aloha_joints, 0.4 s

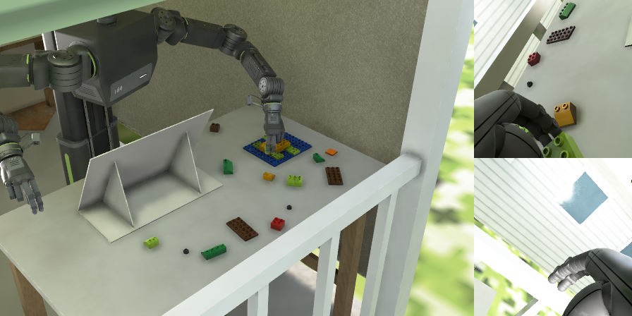R joints 79 136 -90 129 57 -28 41, 297 -560 273, 30 -15 -94, 85 -40 34, 69, tips 13 -2 104, 20 80 106, 5 80 105, -8 34 55, -18 33 50. L joints 45 62 -65 100 84 -44 -27, 492 238 69, 0 0 -100, -58 81 -1, 26, tips 13 -20 104, 20 -58 105, 5 -58 105, -9 -36 47, -18 -35 43. Torso joints 762. Base. Camera 1248 -1197 1077, -44 71 -55, 85 52 0
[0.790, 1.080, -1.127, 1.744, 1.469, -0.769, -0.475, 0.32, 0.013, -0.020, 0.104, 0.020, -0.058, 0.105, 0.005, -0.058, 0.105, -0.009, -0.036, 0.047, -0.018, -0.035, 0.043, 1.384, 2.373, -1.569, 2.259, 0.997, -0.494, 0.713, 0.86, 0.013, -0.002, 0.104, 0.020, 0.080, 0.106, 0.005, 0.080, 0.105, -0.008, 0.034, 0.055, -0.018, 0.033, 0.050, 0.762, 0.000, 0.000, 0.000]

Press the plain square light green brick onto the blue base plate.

[0.686, 1.273, -1.089, 1.790, 1.259, -0.610, -0.011, 0.13, 0.015, -0.048, 0.093, 0.018, -0.043, 0.101, 0.004, -0.044, 0.100, -0.009, -0.036, 0.047, -0.018, -0.035, 0.043, 1.385, 2.373, -1.569, 2.260, 0.996, -0.495, 0.714, 0.86, 0.013, -0.002, 0.104, 0.020, 0.080, 0.105, 0.005, 0.080, 0.105, -0.008, 0.034, 0.055, -0.018, 0.033, 0.050, 0.762, 0.000, 0.000, 0.000]
